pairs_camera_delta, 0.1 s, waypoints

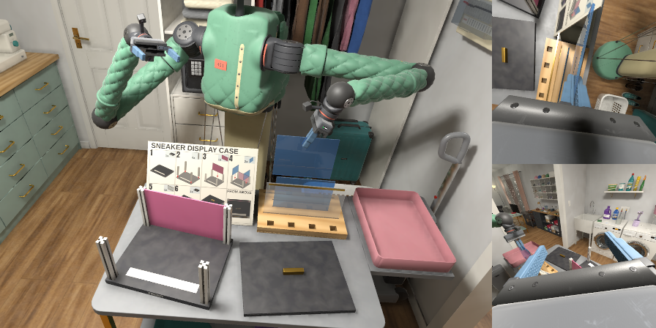R -280 -349 1061, 57 57 -59, -78 15 -61, 110. L 217 -73 1171, -44 72 54, 6 -57 82, 4. Base. Camera 1767, 5 -80 -59

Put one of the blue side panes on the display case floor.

R: position x=+0 y=+0 z=+0 rotation rx=-0.1 ry=+0.0 rz=+0.0 | L: position x=-34 y=-17 z=-41 rotation rx=+0.1 ry=+0.1 rz=+0.0 grip=-4 | base forward=+0 left=+0 turn_left=+0.0
